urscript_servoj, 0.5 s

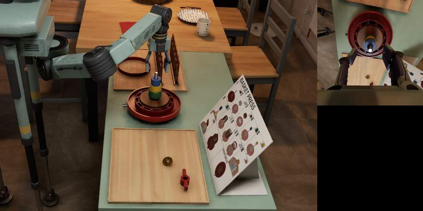R joints 56 115 -72 106 -61 99 -44, 656 27 229, 0 0 -100, 98 17 0, 69. Torso joints 584. Base. Camera 522 -1552 1187, 8 80 -59, 100 -5 7
servoj([0.9776, 2.0044, -1.2593, 1.8476, -1.0616, 1.7245, -0.7649])
rq_move(109)
set_torso([0.584])
set_base([0.000, 0.000, 0.0000])

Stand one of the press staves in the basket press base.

servoj([0.9761, 2.0042, -1.2610, 1.8466, -1.0623, 1.7244, -0.7651])
set_base([0.005, 0.061, -0.0032])
